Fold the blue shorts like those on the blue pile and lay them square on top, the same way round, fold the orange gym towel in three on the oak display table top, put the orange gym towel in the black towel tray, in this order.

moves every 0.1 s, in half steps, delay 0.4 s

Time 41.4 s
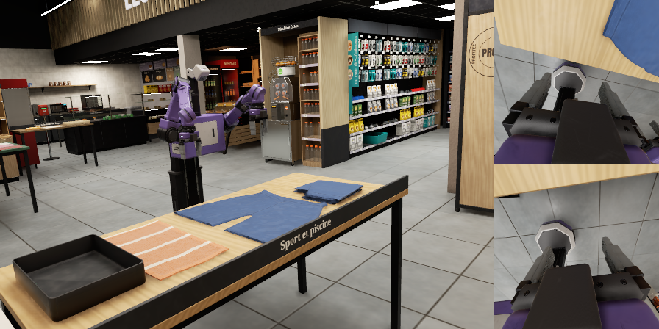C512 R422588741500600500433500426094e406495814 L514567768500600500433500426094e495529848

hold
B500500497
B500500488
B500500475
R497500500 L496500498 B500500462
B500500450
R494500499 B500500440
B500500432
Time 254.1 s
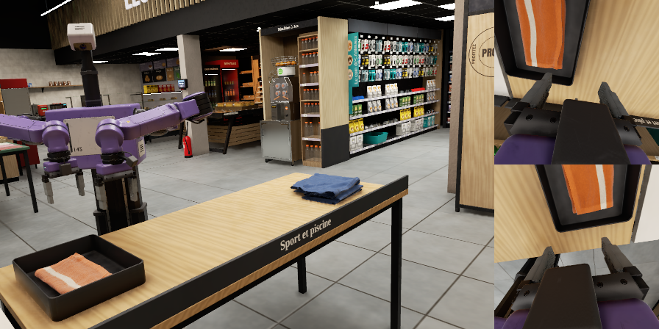C512 R340585563500600500429500429092e259511571 L394585537499600500571501571092e455516593

R469464519 L511464555
R473470517 L509470547
R477476513 L506476536
R485484510 L504484525
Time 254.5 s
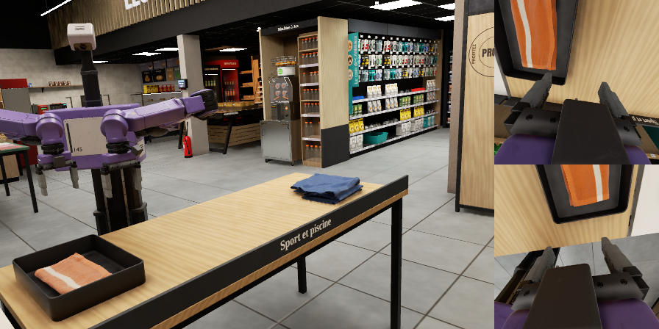C512 R335578566500600500429500429092e253508575 L396578546500600499571501571092e460514599

R491490505 L504490515
hold
hold
hold
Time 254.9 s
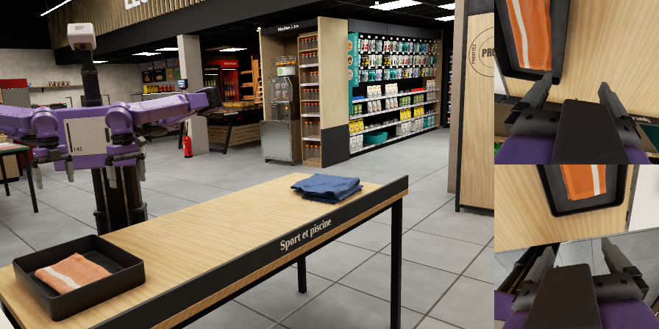C512 R330574569500600500429500429092e248505578 L398573554500600499571501571092e464513605

hold
L498500501
hold
hold
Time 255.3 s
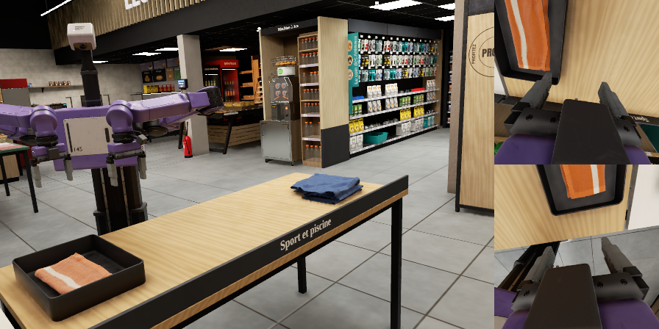C512 R330573569500600501429501429092e247504579 L398573555500600500571500571092e465512606

hold
hold
hold
hold
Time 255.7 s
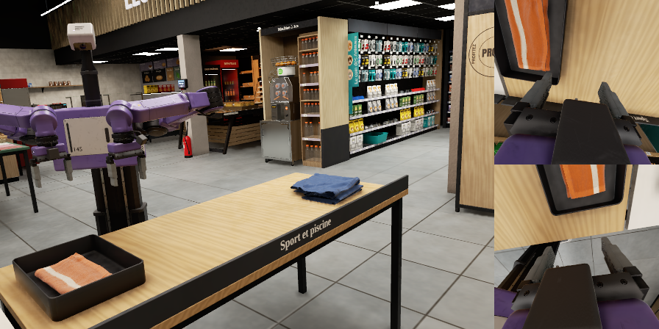C512 R330573569500600501429500429092e247504579 L398573555500600500571500571092e465512606

hold
hold
hold
hold
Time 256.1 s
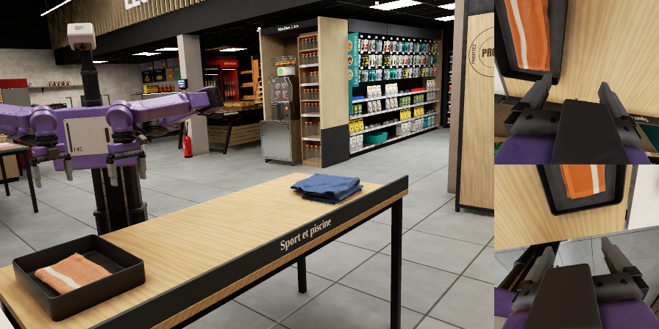C512 R330573569500600501429500429092e247504579 L398573555500600500571500571092e465512606

done
